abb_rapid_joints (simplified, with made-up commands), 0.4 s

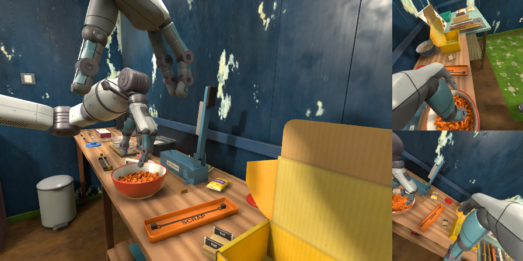R joints 111 78 -42 130 82 -94 47, 578 -353 359, 0 0 -100, 100 0 0, 119, tips 21 -14 152, 30 130 154, 6 130 155. L joints 103 25 -59 101 84 -89 5, 662 -62 151, -28 13 -95, -34 91 22, 38, tips 22 -18 153, 22 -98 155, 9 -54 92. Torso joints 309. Base. Camera 472 -652 345, 58 79 -18, 81 -59 2
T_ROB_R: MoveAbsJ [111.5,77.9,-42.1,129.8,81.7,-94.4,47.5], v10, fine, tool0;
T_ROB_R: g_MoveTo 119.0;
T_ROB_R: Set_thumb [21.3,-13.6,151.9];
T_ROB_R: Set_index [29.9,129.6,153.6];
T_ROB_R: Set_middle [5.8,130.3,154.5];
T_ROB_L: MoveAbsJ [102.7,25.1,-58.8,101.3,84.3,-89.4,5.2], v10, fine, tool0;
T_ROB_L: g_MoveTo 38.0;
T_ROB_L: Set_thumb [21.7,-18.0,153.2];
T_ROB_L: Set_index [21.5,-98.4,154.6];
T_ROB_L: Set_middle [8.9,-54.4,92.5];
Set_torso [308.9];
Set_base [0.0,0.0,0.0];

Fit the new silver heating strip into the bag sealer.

T_ROB_R: MoveAbsJ [112.8,78.3,-44.0,129.8,81.8,-93.9,47.5], v20, fine, tool0;
T_ROB_R: Set_thumb [21.2,-13.5,151.9];
T_ROB_L: MoveAbsJ [97.7,39.0,-52.9,111.9,79.0,-88.4,14.3], v300, fine, tool0;
T_ROB_L: g_MoveTo 15.5;
T_ROB_L: Set_thumb [21.2,-32.9,153.2];
T_ROB_L: Set_index [22.8,-80.3,154.6];
T_ROB_L: Set_middle [8.9,-54.4,92.0];
Set_torso [310.3];
Set_base [0.0,-0.1,0.0];
